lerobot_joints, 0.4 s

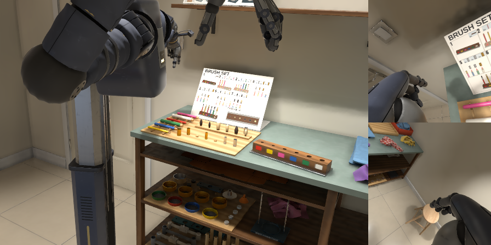R joints -49 80 105 116 98 -107 17, 315 -469 582, 0 0 -100, 100 0 0, 96, tips 15 -12 123, 21 106 124, 4 106 125, -13 107 122, -28 104 102. L joints -27 38 89 98 24 -94 16, 86 776 319, 0 0 -100, -10 -100 0, 72, tips 15 12 123, 15 -106 124, 6 -43 75, -10 -40 66, -21 -39 60. Torso joints 850. Base. Camera 282 -1073 643, -7 94 -33, 100 9 3
{"right_j1.pos": -48.8, "right_j2.pos": 79.9, "right_j3.pos": 104.6, "right_j4.pos": 116.3, "right_j5.pos": 97.9, "right_j6.pos": -107.1, "right_j7.pos": 17.4, "right_grip.pos": 100, "right_thumb_x.pos": 14.9, "right_thumb_y.pos": -12.0, "right_thumb_z.pos": 123.1, "right_index_x.pos": 21.1, "right_index_y.pos": 105.6, "right_index_z.pos": 124.2, "right_middle_x.pos": 3.9, "right_middle_y.pos": 106.3, "right_middle_z.pos": 125.3, "right_ring_x.pos": -12.6, "right_ring_y.pos": 106.7, "right_ring_z.pos": 121.6, "right_little_x.pos": -28.2, "right_little_y.pos": 104.3, "right_little_z.pos": 102.2, "left_j1.pos": -26.7, "left_j2.pos": 38.2, "left_j3.pos": 88.5, "left_j4.pos": 98.0, "left_j5.pos": 24.4, "left_j6.pos": -94.1, "left_j7.pos": 16.4, "left_grip.pos": 75, "left_thumb_x.pos": 15.1, "left_thumb_y.pos": 12.3, "left_thumb_z.pos": 123.0, "left_index_x.pos": 15.3, "left_index_y.pos": -105.6, "left_index_z.pos": 123.7, "left_middle_x.pos": 6.1, "left_middle_y.pos": -43.5, "left_middle_z.pos": 74.7, "left_ring_x.pos": -9.7, "left_ring_y.pos": -39.8, "left_ring_z.pos": 66.2, "left_little_x.pos": -21.4, "left_little_y.pos": -38.9, "left_little_z.pos": 59.8, "t1.pos": 850.5, "forward.pos": 0.0, "left.pos": 0.0, "turn_left.pos": 0.0}

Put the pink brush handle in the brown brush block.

{"right_j1.pos": -48.8, "right_j2.pos": 79.9, "right_j3.pos": 104.6, "right_j4.pos": 116.3, "right_j5.pos": 97.9, "right_j6.pos": -107.1, "right_j7.pos": 17.4, "right_grip.pos": 100, "right_thumb_x.pos": 14.9, "right_thumb_y.pos": -12.0, "right_thumb_z.pos": 123.1, "right_index_x.pos": 21.1, "right_index_y.pos": 105.6, "right_index_z.pos": 124.2, "right_middle_x.pos": 3.9, "right_middle_y.pos": 106.3, "right_middle_z.pos": 125.3, "right_ring_x.pos": -12.6, "right_ring_y.pos": 106.7, "right_ring_z.pos": 121.6, "right_little_x.pos": -28.2, "right_little_y.pos": 104.3, "right_little_z.pos": 102.2, "left_j1.pos": -25.3, "left_j2.pos": 35.2, "left_j3.pos": 79.4, "left_j4.pos": 95.1, "left_j5.pos": 19.9, "left_j6.pos": -85.4, "left_j7.pos": 16.1, "left_grip.pos": 54, "left_thumb_x.pos": 15.2, "left_thumb_y.pos": -2.3, "left_thumb_z.pos": 124.3, "left_index_x.pos": 15.3, "left_index_y.pos": -89.6, "left_index_z.pos": 125.2, "left_middle_x.pos": 5.7, "left_middle_y.pos": -43.0, "left_middle_z.pos": 75.3, "left_ring_x.pos": -9.8, "left_ring_y.pos": -39.8, "left_ring_z.pos": 66.0, "left_little_x.pos": -21.3, "left_little_y.pos": -38.9, "left_little_z.pos": 59.8, "t1.pos": 850.4, "forward.pos": 0.0, "left.pos": 0.0, "turn_left.pos": 0.0}
